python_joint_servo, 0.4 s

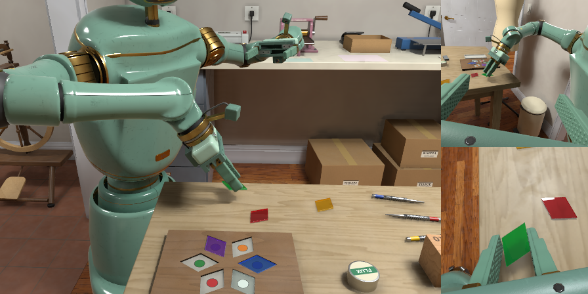R joints 124 56 -107 125 -120 60 17, 553 -151 43, 41 38 -83, 68 -74 0, 32. L joints -25 67 59 134 -40 70 -90, 372 245 216, 16 -98 -7, -98 -15 -11, 110. Torso joints 140. Camera 944 -684 425, -57 71 -42, 78 62 -1
right.servo_j([2.170, 0.972, -1.874, 2.187, -2.096, 1.044, 0.295])
right.gripper.move(0.032)
left.servo_j([-0.443, 1.173, 1.036, 2.340, -0.697, 1.220, -1.571])
left.gripper.move(0.110)
torso.move(0.140)

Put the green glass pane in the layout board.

right.servo_j([2.203, 1.131, -1.839, 1.959, -1.677, 1.089, -0.426])
right.gripper.move(0.026)
